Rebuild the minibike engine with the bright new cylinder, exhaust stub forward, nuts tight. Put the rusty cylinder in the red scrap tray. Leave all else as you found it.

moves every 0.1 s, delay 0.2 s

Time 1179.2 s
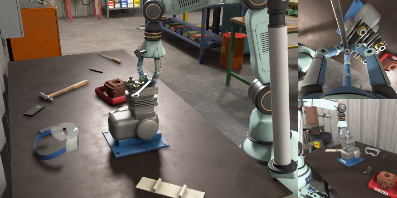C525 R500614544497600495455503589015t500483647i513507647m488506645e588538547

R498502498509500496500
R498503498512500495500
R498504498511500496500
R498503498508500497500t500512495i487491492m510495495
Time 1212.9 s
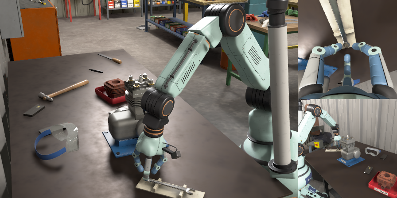C525 R495666475487599506410491458031t500476647i520512647m480512647e557554518

hold
hold
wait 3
R500505501500501500500
R500510502
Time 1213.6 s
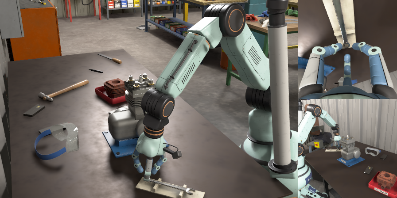C525 R495666475487599506412491454031t500476647i520512647m480512647e557554518

R500512502
R500511501
R500510500
R500509500
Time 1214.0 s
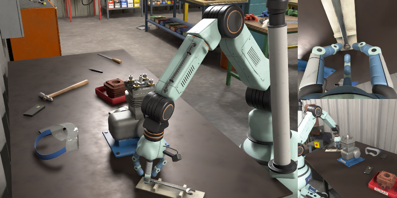C525 R495670475487599506411491455031t500476647i520512647m480512647e555556517

R500505500
hold
hold
Rt500505500i496498500m505497500
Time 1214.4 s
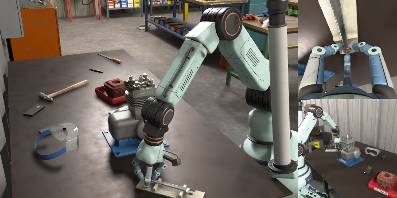C525 R495674475487599506411491455031t500476647i520512647m480512647e554557516

hold
Rt500505500i496498500
Rt500505500i496498500m505497500
Rt500505500i496498500m505497500
Rt500505500i496498500m505497500
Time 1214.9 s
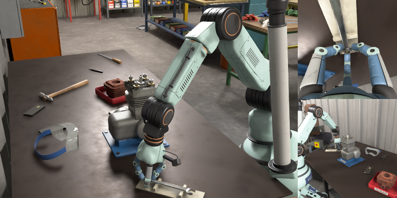C525 R495673475487599506411491455022t500481647i517510647m484509647e554557516

Rt500503498i495497497m505497497
Rt500508495i489493493m511493492
Rt500513493i482489489m517490488
Rt500513493m517491489
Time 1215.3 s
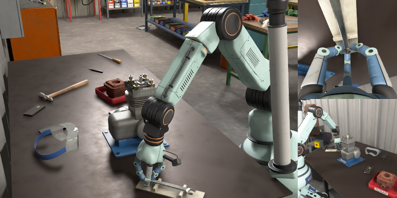C525 R495673475487599506411491455018t500484647i516509647m486508648e554557516

hold
Rm516492491
Rt500510495i486491492m513493493
Rt500508497i489493494m511494495
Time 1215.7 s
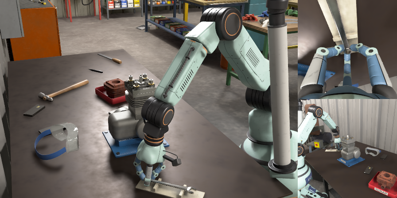C525 R495673475487599506411491455015t500485646i514508646m488507646e554557516

hold
R500500500500501499500t500508496m511494494
R499499500499501496500
R499498501498500494500
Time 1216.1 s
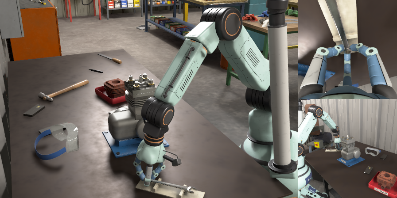C525 R495673475487599506411491455015t500484646i515508646m488507646e554557516

R499496501497500493500
R499494500497500493500
R499492499497499494500t500509496m509495495
R499492499498499496500
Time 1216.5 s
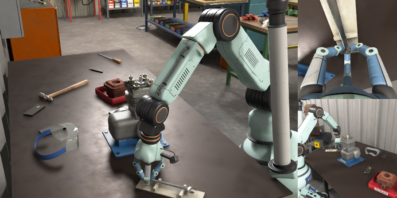C525 R495672475496600503410497456015t500484646i515508646m489507645e552558517

Rt500510496i487493493
Rt500511494i485493492m509495495
Rt500513494i484492491m511494494
Rt500514492i482491489m513493493
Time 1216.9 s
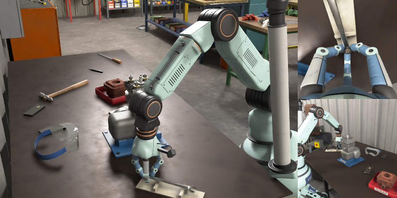C525 R495670475500600501411500455015t500484646i516507646m489506645e552558518

Rt500514493m512493493
Ri482490489
hold
hold
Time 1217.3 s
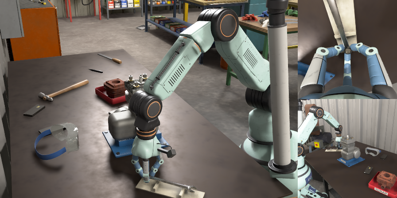C525 R495670475500600501411500455014t500484646i515508646m489507645e552558518

R500492501500501499500
R500481501
R500467500500502500500
R501455500500502500500t501514493m511493494
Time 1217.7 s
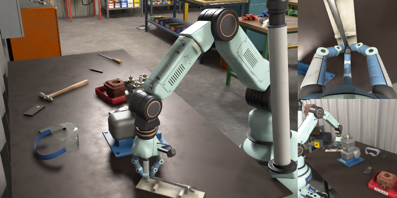C525 R495668475501600501410501456014t500484646i516507646m490506644e553557519

R501448500500502500500
R500445500500503500500
R500444500500503499500
R500443500500503499500
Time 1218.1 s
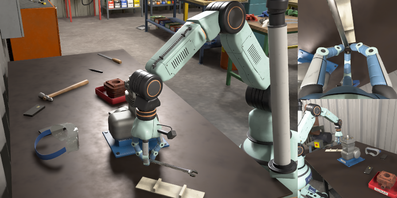C525 R495651475500600500409500458014t500484646i516507646m490506644e559552522

R500444500t501514493m510493495
R500446500500502499500
R499445500500503500500
R499449505500505500500
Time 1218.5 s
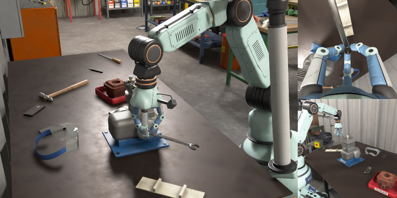C525 R495626475500600500408500462014t500484646i516507646m489506645e564548525

R498465523500512500500
R496483542500519500500
R494495554500523501500
R494501556500524501500
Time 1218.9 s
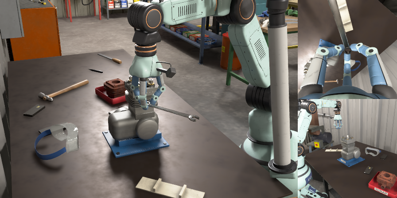C525 R494605482500600500403500475015t500484646i515508646m489506645e569545530

R494502555499524501500
R494501555499524501500t501514493i482489489
R494501556500524501500t501514493m511494495
R495502555500524501500t501514493
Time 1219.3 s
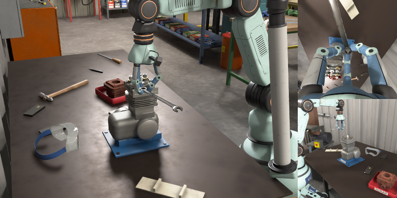C525 R492604506498600499401498511015t500484646i515508646m489506645e575542540

R494502555499524501500t501514492
R494501555499524501500t501514493
R494501555499524501500t501514493i481489488m510493495
R494501554499524501500t501514493
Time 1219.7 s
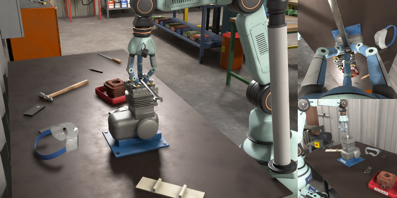C525 R490605531496600498412497546015t500485646i515508646m489507645e579540545

R495501550499522500500t501514493
R495502545499519500500t501514493m510494495
R496501532500514501500t501514493
R498500520500509501500t501514493
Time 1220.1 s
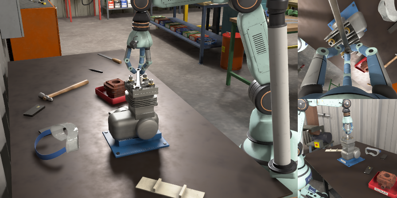C525 R488606551494600498430498571015t500485646i515508646m489506646e578541548

R500500509500504500500t501514492i481488488
Rt501514492
Rt501514492
Rt501514493
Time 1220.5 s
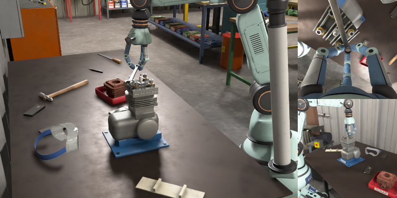C525 R487606562493600498442498581015t500485646i515508646m489506646e577541549

R500500500t501514493
Rt501514493
Rt502514493
Rt502514493m509494496
